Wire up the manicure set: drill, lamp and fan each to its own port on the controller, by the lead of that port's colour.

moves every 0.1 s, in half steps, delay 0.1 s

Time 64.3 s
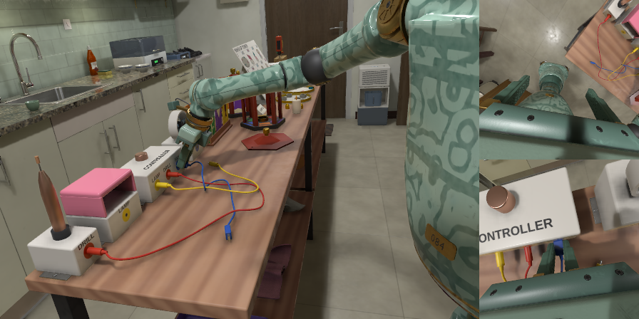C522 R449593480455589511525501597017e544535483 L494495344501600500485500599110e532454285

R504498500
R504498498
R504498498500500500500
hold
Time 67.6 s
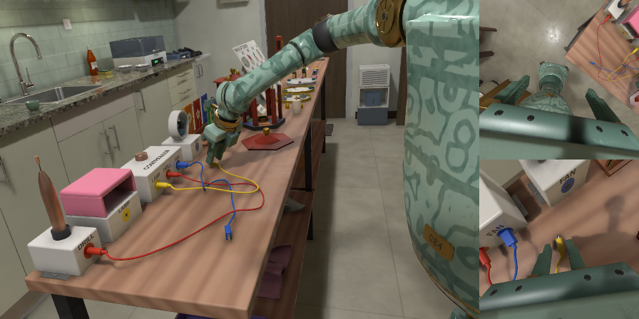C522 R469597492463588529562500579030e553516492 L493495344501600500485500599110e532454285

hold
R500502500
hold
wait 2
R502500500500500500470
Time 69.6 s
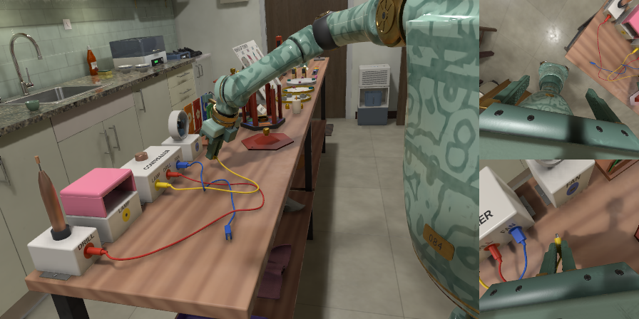C522 R468590489462588528560500580011e553514492 L493495344501600500485500599110e532454285

R465460409500486500500
R460480401500484500500
R460490397500484500500
R460494393500482500500
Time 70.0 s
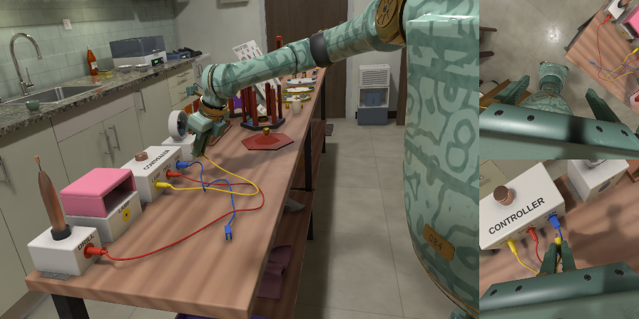C522 R461582470460588525552500585011e549525489 L493495344501600500485500599110e532454285

R458492390500482502500
R458494392500482502500
R460494395500482500500
R462494395498482500500
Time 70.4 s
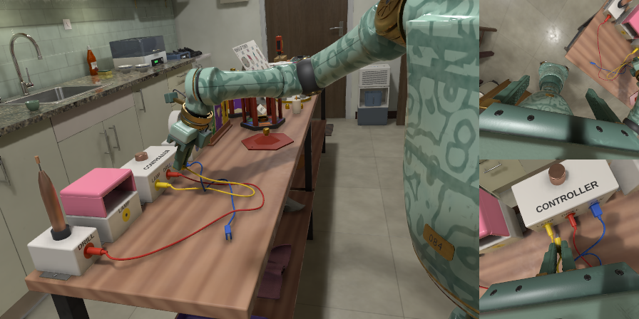C522 R452581448457588519541500591011e538540478 L493495344501600500485500599110e532454285

R462494397498484500500
R463494403500484500500
R467494411500484502500
R475494432500488502500
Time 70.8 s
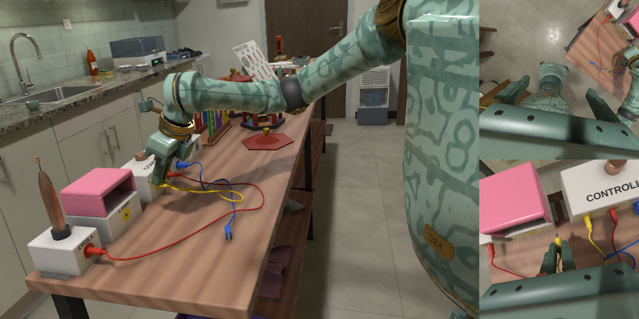C522 R445580427456589514529500596011e526547464 L493495344501600500485500599110e532454285

R485496455
R494496477500496500500
R498500494500498500500
hold
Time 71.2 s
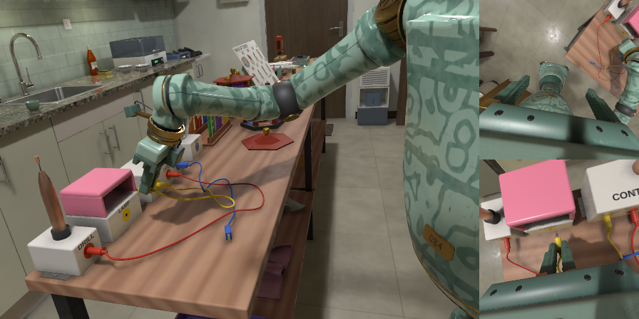C522 R442579418455588512525500597011e520548457 L493495344501600500485500599110e532454285

hold
R502498500
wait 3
R498516494
R495534488
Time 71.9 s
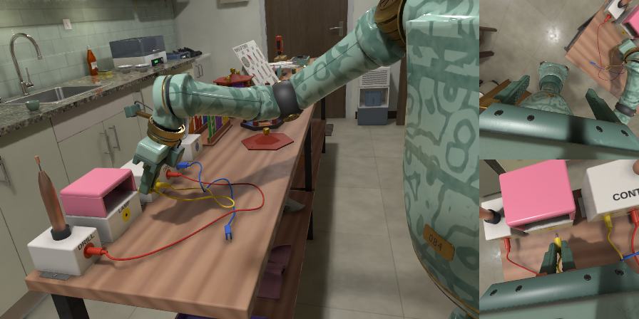C522 R442580418454588512525500597011e520548457 L493495344501600500485500599110e532454285

R491552481
R485558483
R481544488
R476520498
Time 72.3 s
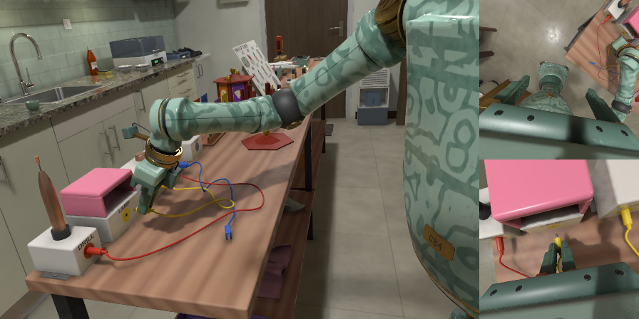C522 R439591415455589512525500597011e520552453 L493495344501600500485500599110e532454285

R478506504500500502500
R481500507
R484498505500500502500
R484498503
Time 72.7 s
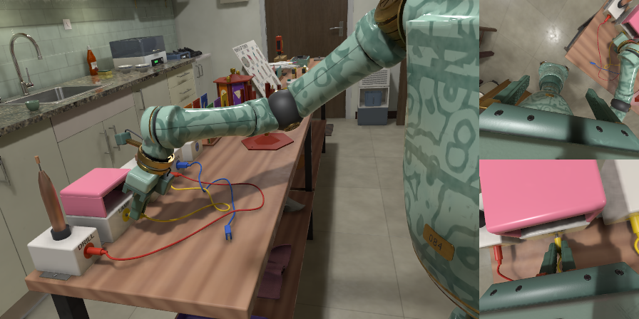C522 R435592415454588512525500597011e519552451 L493495344501600500485500599110e532454285

R481498507
R479498506502500504500
hold
hold
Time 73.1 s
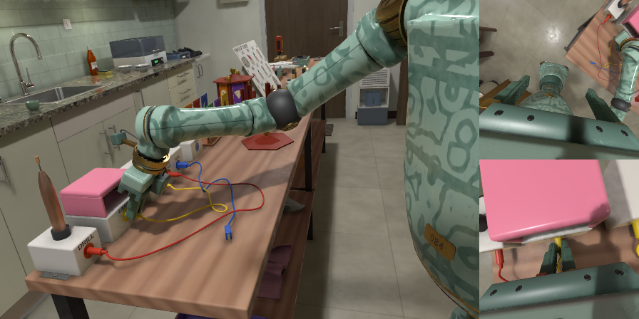C522 R433592416455588512525500597011e517552449 L494495344501600500485500599110e532454285

R487498507
hold
R488498505
R496498504500500504500
R504498500500500502500
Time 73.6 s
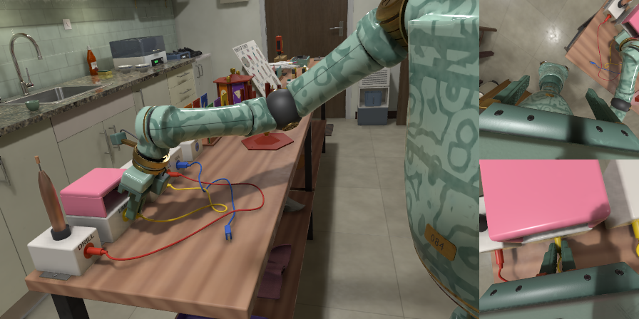C522 R433592416455588512525500597011e517552449 L494495344501600500485500599110e532454285

R506498500
hold
hold
hold
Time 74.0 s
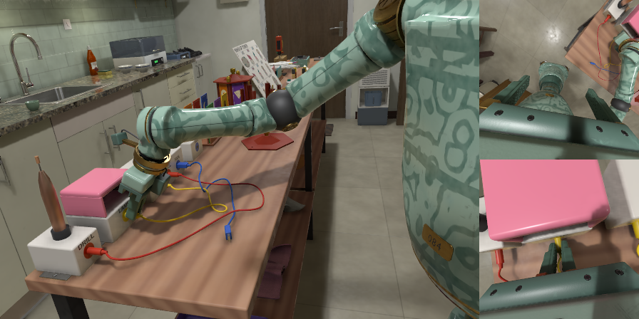C522 R433592416454588511524500597011e518552450 L493495344501600500485500599110e532454285

R502498500500500500500
hold
hold
hold
R502498500500500500500
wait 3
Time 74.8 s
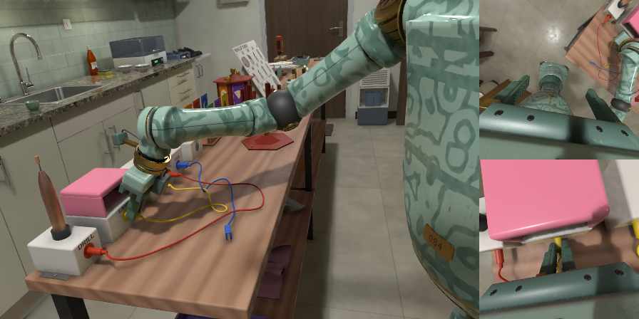C522 R433592416453588511524501597011e518552450 L493495344501600500485500599110e532454285

R502498500500500500511
hold
hold
R506488498500502498500
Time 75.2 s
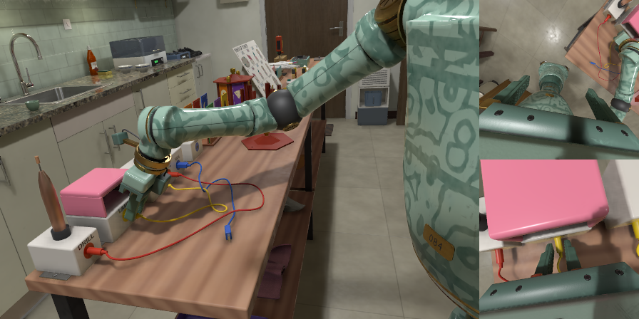C522 R433592416453588511524501597022e518552450 L493495344501600500485500599110e532454285

R514470497
R529446492500494498500
R543428487500484500500
R553440484500466500500
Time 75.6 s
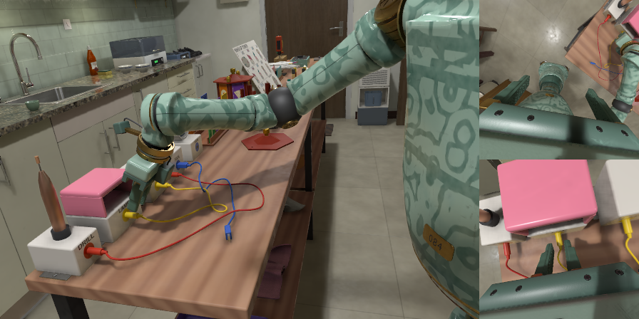C522 R437585415454588510522500598022e518551452 L493495344501600500485500599110e532454285

R556470482500444498500
R556496480500432498500
R554506480500428498500
R556508480500428498500
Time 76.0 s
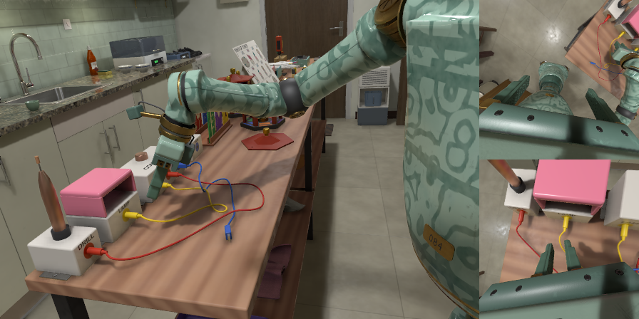C522 R448579411453588492482500598022e524548462 L493495344501600500485500599110e532454285

R558506480498428500500
R558506482498428500500
R558508482500428498500
R560508483500428498500
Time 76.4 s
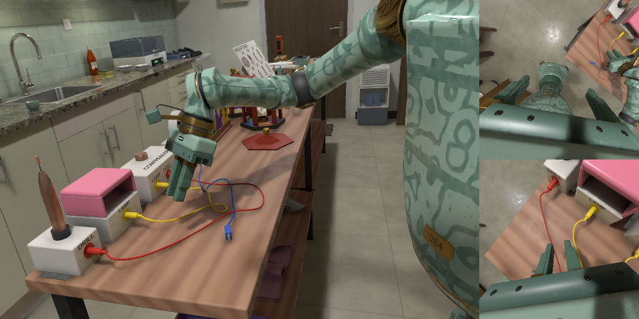C522 R460580407464588470436500577022e532545471 L493495344501600500485500599110e532454285

R559506485498428498500e519494516
R559506487498428500500
R561508487500428500500
R559506489500432500500
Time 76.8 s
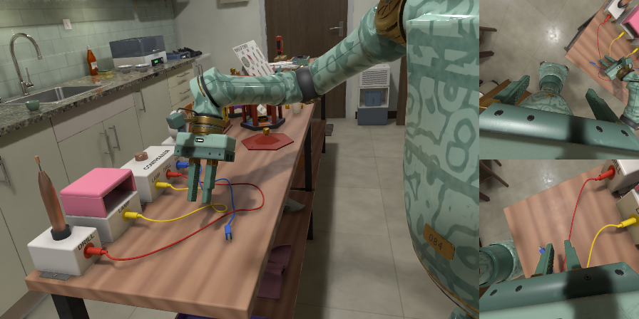C522 R472582404484588456406500534022e536544475 L493495344501600500485500599110e532454285

R553504490500438498500
R543504491500450498500
R531504494500464500500
R518502497500480500500
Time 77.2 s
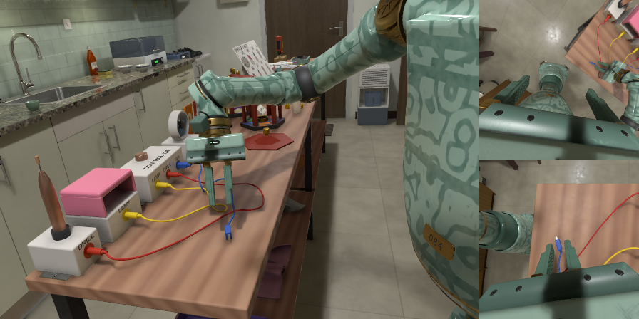C522 R482583402503588453400500494022e536543475 L493495344501600500485500599110e532454285

R508500499500492500500
hold
hold
hold
R498504500501500490500
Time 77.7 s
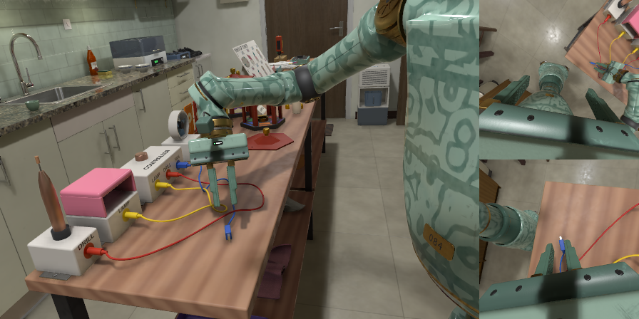C522 R484583402506588453401500488022e535543475 L493495344501600500485500599110e532454285

R496508498504500478500
R494512498504500470500
R492514497505500466500
R492514499505502462500
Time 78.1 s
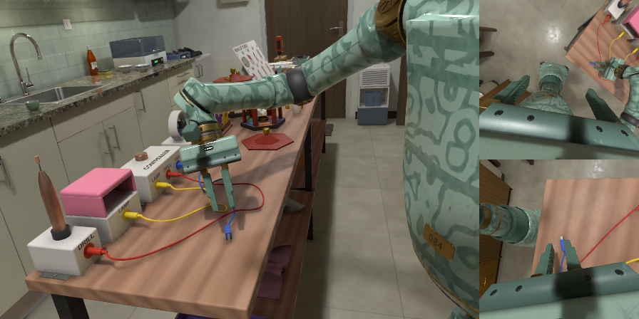C522 R483585402520587455402516488022e530543471 L493495344501600500485500599110e532454285

R492512499505502462500
R492514497505500462500
R492516497505500466500
R494528498504500478500
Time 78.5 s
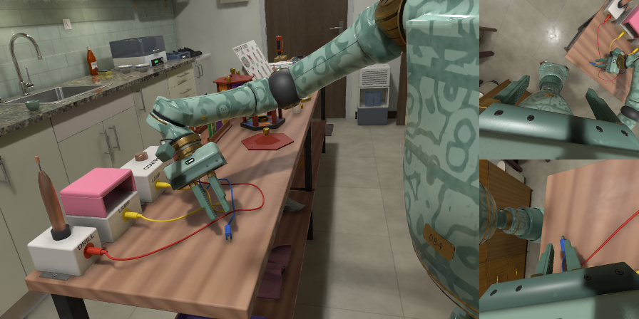C522 R481588401543580458410543489022e521543463 L493495344501600500485500599110e532454285

R498540500501500490500
R502538500500500496500
R502526500
R500512500
